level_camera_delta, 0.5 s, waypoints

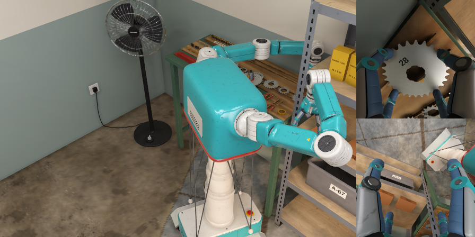R 454 1003 1133, 0 100 0, -31 0 95, 126, tips 0 -73 123, 72 0 123, 0 72 123, -72 0 123. L 655 1227 1734, 0 100 0, 62 1 -79, 97, tips 0 54 123, 55 0 123, 0 -56 123, -57 0 123. Base. Camera 1263, -4 64 77, 100 7 0

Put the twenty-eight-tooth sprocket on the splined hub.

R499500499500500500500i500500500r500500500 L470400500500500500486t500486500i475500499m500525499r526500499 B500500500
